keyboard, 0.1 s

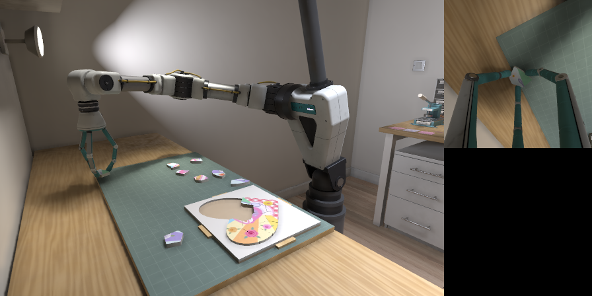R -423 320 852, 0 100 0, 93 0 -38, 37, tips 0 -24 199, 22 13 199, -22 12 199. Base. Camera 1169, -1 28 96, 100 3 0

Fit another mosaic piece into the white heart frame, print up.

> d23 r4 s10 q1 x15
